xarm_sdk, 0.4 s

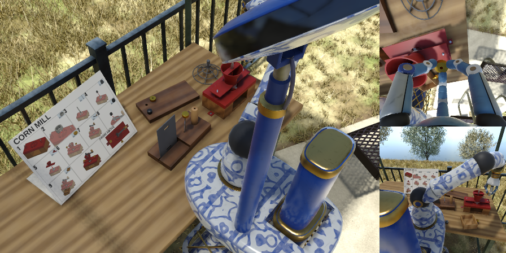R 390 -452 192, -1 0 -100, -71 -70 1, 20, tips 0 -22 146, 14 8 146, -14 8 146. Base. Camera -272 623 1233, 43 -47 -77, -74 -67 0
arm.set_servo_cartesian([389.9, -452.5, 191.9, 179.6, 0.6, -45.3])
arm.set_gripper_position(122)
arm.move_thumb(0.0, -21.7, 145.8)
arm.move_index(14.5, 8.2, 145.7)
arm.move_middle(-14.1, 7.9, 146.1)
base.move(0.0, 0.0, 0.0)

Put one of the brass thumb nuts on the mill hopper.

arm.set_servo_cartesian([390.4, -452.7, 146.3, 179.6, 0.1, -45.3])
arm.set_gripper_position(33)
arm.move_thumb(0.0, -9.9, 140.6)
arm.move_index(0.5, -1.8, 137.7)
arm.move_middle(-0.1, -2.1, 137.1)
base.move(-0.1, -0.1, 0.0)
